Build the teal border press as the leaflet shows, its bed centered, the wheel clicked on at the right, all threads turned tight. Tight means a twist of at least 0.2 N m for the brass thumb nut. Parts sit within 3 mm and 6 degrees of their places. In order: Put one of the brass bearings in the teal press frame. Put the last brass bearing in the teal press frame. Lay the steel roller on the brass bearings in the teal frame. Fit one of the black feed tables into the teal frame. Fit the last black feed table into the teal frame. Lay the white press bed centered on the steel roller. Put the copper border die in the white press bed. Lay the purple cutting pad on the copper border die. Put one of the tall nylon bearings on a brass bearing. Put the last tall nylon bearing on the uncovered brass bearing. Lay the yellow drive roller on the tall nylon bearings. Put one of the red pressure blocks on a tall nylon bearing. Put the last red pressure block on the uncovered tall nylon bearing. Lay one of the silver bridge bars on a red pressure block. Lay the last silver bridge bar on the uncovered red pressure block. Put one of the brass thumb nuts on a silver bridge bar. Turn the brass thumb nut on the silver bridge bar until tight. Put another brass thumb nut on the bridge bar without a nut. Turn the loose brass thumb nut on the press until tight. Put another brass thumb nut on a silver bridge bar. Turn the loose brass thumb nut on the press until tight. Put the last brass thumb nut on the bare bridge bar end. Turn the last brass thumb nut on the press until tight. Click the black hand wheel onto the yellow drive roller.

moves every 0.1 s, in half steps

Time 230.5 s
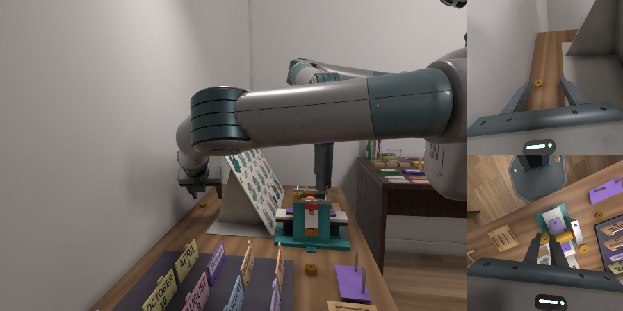C510 R556561445500600500431500428023e562476527 L472580498505565576600500493076e494508370

R503498500500552500500
R501498498500536500500
hold
hold
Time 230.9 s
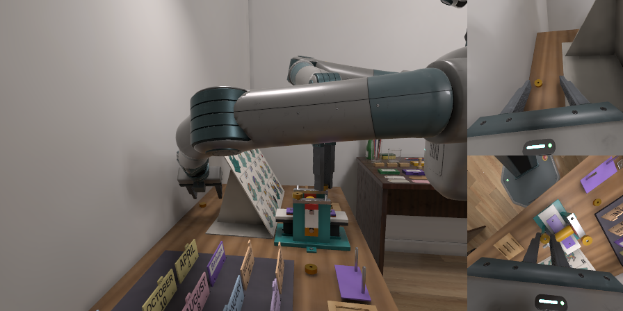C510 R556561445500600500416500446024e562475527 L472580498505565576600500493076e494508370

hold
hold
R502498501500502500510
R502498501500502500508
